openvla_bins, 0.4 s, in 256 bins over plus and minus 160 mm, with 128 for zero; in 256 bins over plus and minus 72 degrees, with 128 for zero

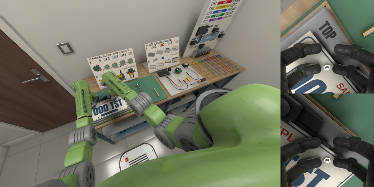R -224 29 833, -8 54 84, 45 -73 51, 17, tips 18 -16 130, 18 16 131, -18 17 130, -18 -17 130. L -390 91 791, -8 54 84, 24 -80 55, 17, tips 18 17 130, 18 -16 131, -18 -17 130, -18 17 131. Base. Camera 759, 0 -57 -82

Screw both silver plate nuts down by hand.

128 139 121 128 79 57 34 128 128 128 128 128 128 128 128 128 128 128 128 128 128 128 128 128 128 34 128 128 128 128 128 128 128 128 128 128 128 128 128 128 128
